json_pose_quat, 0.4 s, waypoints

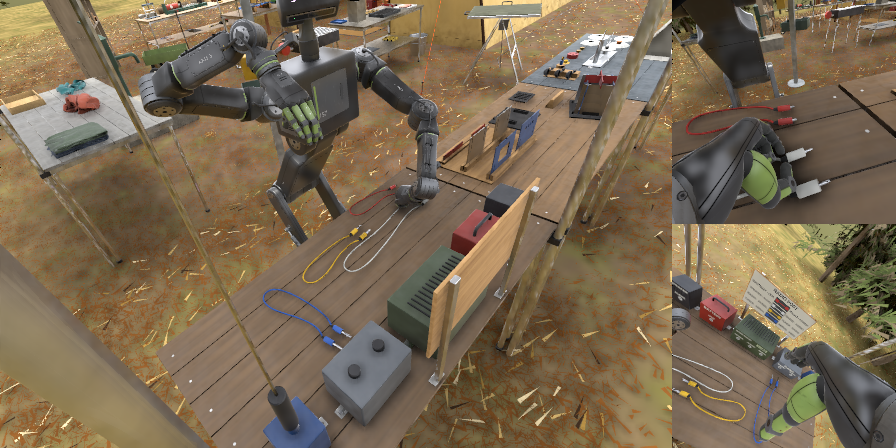R 344 -337 468, 0 0 -100, 100 0 0, 96, tips 15 -12 123, 21 106 124, 4 106 125, -13 107 122, -28 104 102. L 378 94 -4, -3 47 -88, 100 9 1, 5, tips 18 -32 106, 18 -61 107, 6 -43 74, -10 -40 66, -21 -39 59. Base. Camera 977 -805 827, -58 49 -65, 71 70 -11
{"right": {"position": [0.344, -0.337, 0.468], "rotation": [0.001, -0.707, -0.707, 0.000], "gripper": 0.096, "thumb": [0.015, -0.012, 0.123], "index": [0.021, 0.106, 0.124], "middle": [0.004, 0.106, 0.125], "ring": [-0.013, 0.107, 0.122], "little": [-0.028, 0.104, 0.102]}, "left": {"position": [0.378, 0.094, -0.004], "rotation": [0.174, -0.655, -0.717, -0.166], "gripper": 0.005, "thumb": [0.018, -0.032, 0.106], "index": [0.018, -0.061, 0.107], "middle": [0.006, -0.043, 0.074], "ring": [-0.010, -0.040, 0.066], "little": [-0.021, -0.039, 0.059]}, "base": [0.000, 0.000, 0.000]}

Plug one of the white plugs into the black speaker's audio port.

{"right": {"position": [0.345, -0.337, 0.468]}, "left": {"position": [0.378, 0.095, -0.007], "rotation": [0.176, -0.654, -0.717, -0.165], "gripper": 0.000, "thumb": [0.017, -0.037, 0.106], "index": [0.018, -0.055, 0.107], "middle": [0.006, -0.043, 0.075]}}
